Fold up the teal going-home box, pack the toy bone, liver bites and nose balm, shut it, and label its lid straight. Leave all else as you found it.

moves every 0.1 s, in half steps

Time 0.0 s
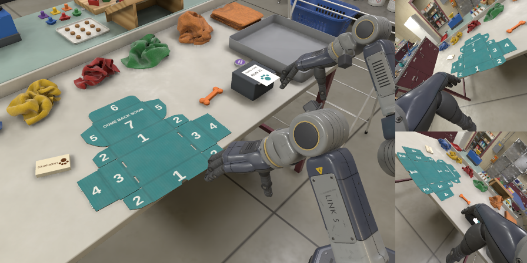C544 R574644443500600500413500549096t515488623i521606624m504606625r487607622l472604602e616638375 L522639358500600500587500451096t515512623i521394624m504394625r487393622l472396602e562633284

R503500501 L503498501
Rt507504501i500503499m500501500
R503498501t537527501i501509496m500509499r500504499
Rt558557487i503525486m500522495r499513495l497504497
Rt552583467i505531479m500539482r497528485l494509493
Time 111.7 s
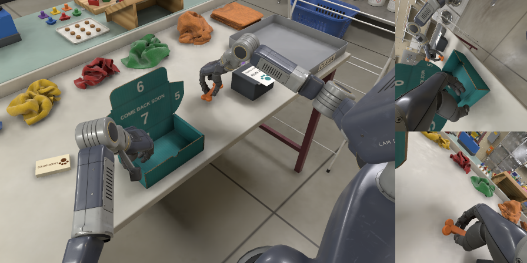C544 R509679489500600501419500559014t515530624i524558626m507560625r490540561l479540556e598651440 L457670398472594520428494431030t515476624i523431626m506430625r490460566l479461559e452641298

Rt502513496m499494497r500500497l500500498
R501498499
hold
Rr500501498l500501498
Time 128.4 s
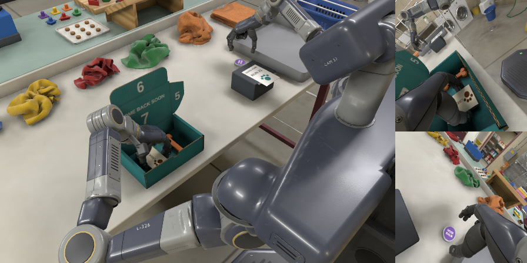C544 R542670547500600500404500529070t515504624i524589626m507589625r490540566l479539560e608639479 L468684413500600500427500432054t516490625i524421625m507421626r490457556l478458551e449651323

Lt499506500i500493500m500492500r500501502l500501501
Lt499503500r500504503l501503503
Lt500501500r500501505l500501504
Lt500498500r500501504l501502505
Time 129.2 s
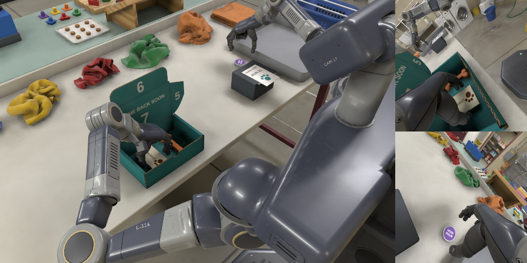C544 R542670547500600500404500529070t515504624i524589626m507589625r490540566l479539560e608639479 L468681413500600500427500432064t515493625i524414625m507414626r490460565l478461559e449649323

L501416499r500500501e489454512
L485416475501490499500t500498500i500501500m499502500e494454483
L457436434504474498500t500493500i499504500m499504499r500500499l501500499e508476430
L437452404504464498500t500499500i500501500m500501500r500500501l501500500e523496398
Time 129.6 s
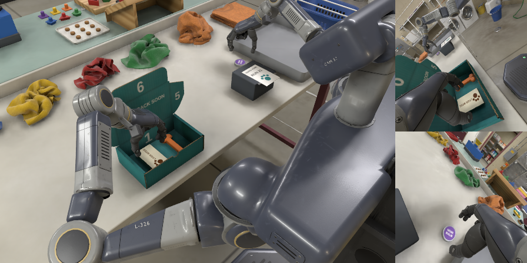C544 R542671547500600500404500529070t515504624i524589626m507589625r490540566l479539560e608639479 L464664407501600501433501425061t515491625i524415625m506415625r490460566l478461559e449641317

L433458394506462497500t500495500i500503500m500503500r500500499e533498396
L433458397504460496500t500499500r500500501l500500501e539500404
L434456398503460497500t500496500i500502500e542498416
L433456400503462497500t500499500i500502500m500502500e542494427
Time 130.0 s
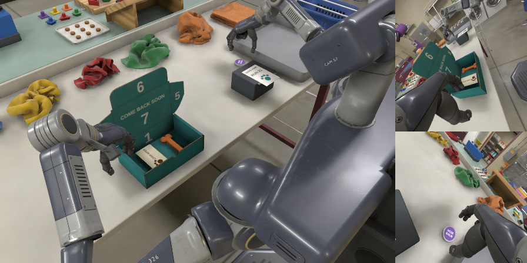C544 R542670547500600500404500529070t515504624i524589626m507589625r490540566l479539560e608639479 L448655384502600506459506409054t515487625i524418625m506418625r490460566l479461560e457641295

L434458398503462497500t500497500i500502500m500502500e542490435
L450466422504470498500t500501500i500501500m500501500e533490454
L479484464t499500500m500501500
Lt500501500
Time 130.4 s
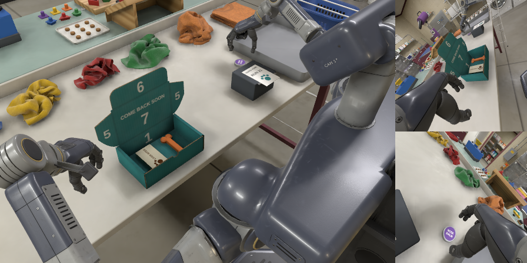C544 R542670546500600500404500529070t515504624i524589626m507589625r490540566l479539560e608639479 L438648368502600509479509403052t515487625i524420625m506419625r490460566l479461560e464640284

L500500503
hold
hold
R501530499t500501500i500499500
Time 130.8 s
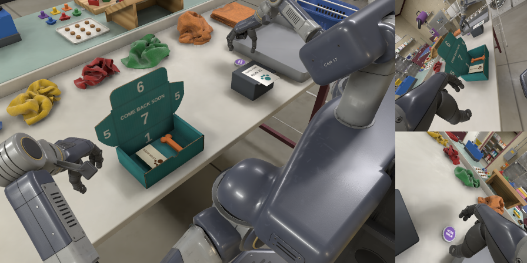C544 R542670547500600500404500529070t515504624i524589626m507589625r490540566l479539560e608639479 L438648368502600509479509403052t515487625i524420625m506420625r490460566l479461560e464639285

R503562500t500502500i500498500m500499500
R503564500t500505500i500499500m499498500 L503500500
R501546499t500501500i500499500
R501528499t500505500i500499500m500497500
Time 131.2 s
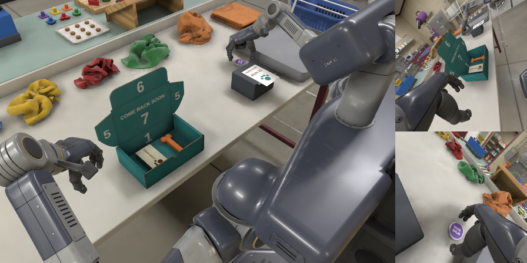C544 R542683547500600500404500529065t515507624i524588626m506587625r490540566l479539560e608646478 L438648368502600509479509403052t515487625i524420625m506420625r490460566l479461560e464640285

R501516499t500499500m501500500
R501508499m500501500
Rm500501500
hold
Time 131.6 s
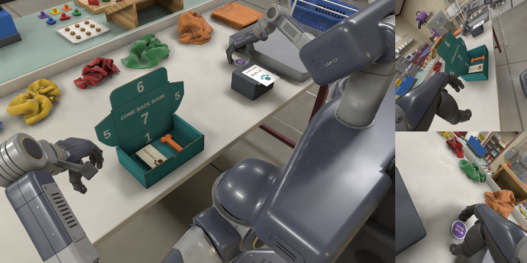C544 R542685547500600500404500529065t515507624i524587626m506587625r490540566l479539560e608648478 L438648368502600509479509403052t515487625i524420625m506420625r490460566l479461560e464640285

Rt500504500i500497500m500496500
Rt500505500i500496500m500495500
Rm500495500
Rt500505500i500496500m500495500
Rt500504500i500495500m500495500
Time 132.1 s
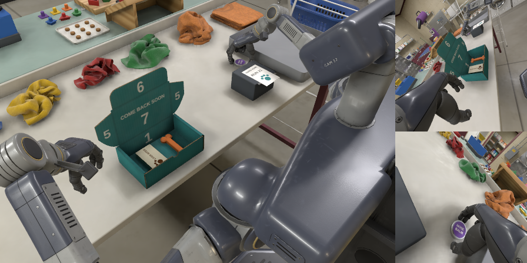C544 R542685547500600500404500529056t515512624i524583626m506582625r490540566l479539560e608648478 L438648368502600509479509403052t515487625i524420625m506420625r490460566l479461560e464640285

Rt500504500m500495500
Rt500504500i500495500m500495500
Rt500504500i500495500m500495500
Rt500504500i500494500m500495500
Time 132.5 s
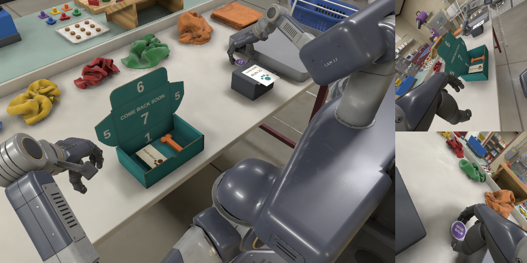C544 R542685547500600500404500529045t515516624i524577626m506576625r490540566l479539560e608648478 L438648368502600509479509403052t515487625i524420625m506420625r490460566l479461560e464640285

Rt500499500i500494500m500498500
Ri500497500m500501500
Rt500506499m500498499
Rt501513499i499497499m500495499r500500497l500500498
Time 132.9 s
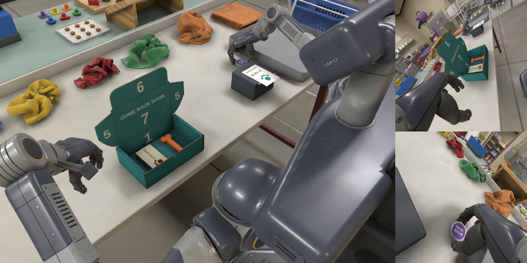C544 R542685547500600500404500529044t515515624i524574626m506575625r490540566l479539560e608648478 L438648368502600509479509403052t515487625i524420625m506420625r490460566l479461560e464640285

Rt501516497i499495498m500493498l501500497
R501498499t501514498i499494499r500500497
R501490499i499492499m500492498r500500497l501501497
R501480499r500500497
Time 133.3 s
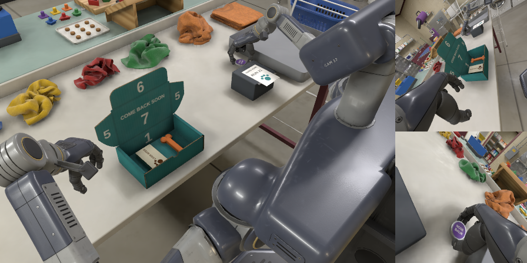C544 R542685547500600500404500529041t515518624i524574626m506574625r490540563l479539556e608648478 L438648368502600509479509403052t515487625i524420625m506420625r490460566l479461560e464640285

R500466497l500500498
R500458497r500500497l500500498e497474506
R501470499e500478503
hold
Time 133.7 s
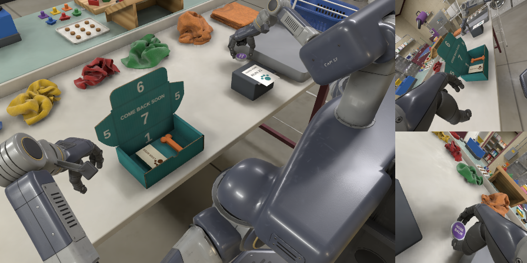C544 R542678547500600500404500529041t515518624i524574626m506573625r490540559l479540554e608643479 L438648368502600509479509403052t515487625i524420625m506420625r490460566l479461560e464640285

Rt501514498r500501498l500501498
hold
hold
Rr499501499l500501499
R504478479
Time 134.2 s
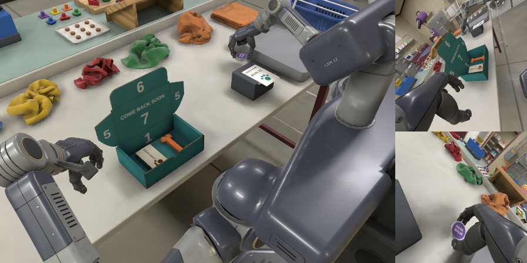C544 R542677546500600500404500529041t515518624i524574626m506573625r490541557l478541552e608643479 L438648368502600509479509403052t515487625i524420625m506420625r490460566l479461560e464640285

R507440446499496501500
R505424416499494501500m500494499r500501499
R498434395499494501500
R489450384499494501500e546502486
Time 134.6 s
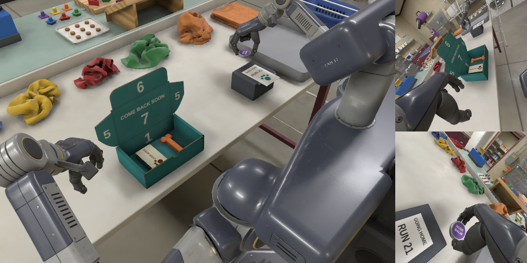C544 R542663527499600500403499525041t515518624i524574626m506574625r490542556l478542551e619644476 L438648368502600509479509403052t515487625i524420625m506420625r490460566l479461560e464640285

R477462382497494500500e534502488
R470470380497494500500e518502493
R462474381497492500500e504500498
R455480382497492500500e494498503
